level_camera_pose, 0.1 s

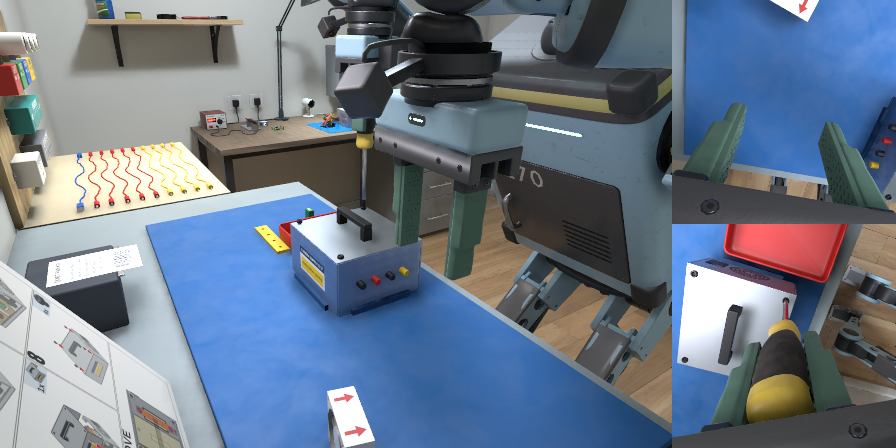R 44 122 671, -3 100 0, 52 1 85, 29. L 78 162 322, 0 100 1, -48 -1 88, 55. Base. Camera 365, 0 40 92, 100 1 0
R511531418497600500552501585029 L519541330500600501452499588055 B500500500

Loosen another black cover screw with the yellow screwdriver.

R511532418497600499514501599000
